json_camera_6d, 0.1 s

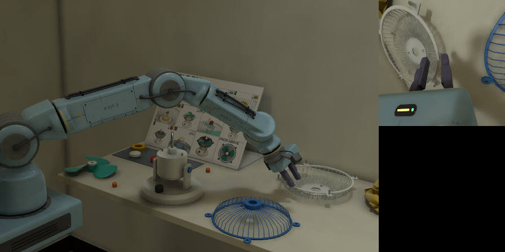R 304 167 1707, 53 82 21, -61 54 -57, 26. Camera 735, 2 -95 -30
{"arm": {"position": [0.304, 0.167, 1.707], "rotation": [0.586, -0.176, -0.791, -0.614, 0.540, -0.575], "gripper": 0.026}}

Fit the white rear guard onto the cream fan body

{"arm": {"position": [0.309, 0.173, 1.709], "rotation": [0.585, -0.175, -0.792, -0.615, 0.541, -0.574], "gripper": 0.026}}
